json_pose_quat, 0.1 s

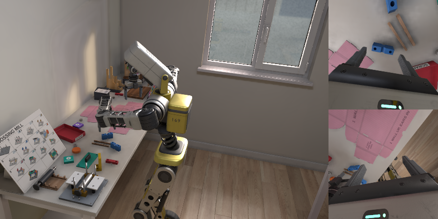R 330 -370 231, -1 0 -100, -71 -70 1, 104. L 429 -129 79, -1 1 -100, 79 62 0, 90. Base. Camera -282 1430 1072, 19 -88 -44, -97 -24 6
{"right": {"position": [0.330, -0.370, 0.231], "rotation": [0.002, 0.923, -0.385, -0.003], "gripper": 0.104}, "left": {"position": [0.429, -0.129, 0.079], "rotation": [0.006, -0.436, -0.900, 0.000], "gripper": 0.090}, "base": [0.000, 0.000, 0.000]}

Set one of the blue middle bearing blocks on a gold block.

{"left": {"position": [0.430, -0.135, 0.070], "rotation": [0.003, -0.435, -0.900, -0.002]}}
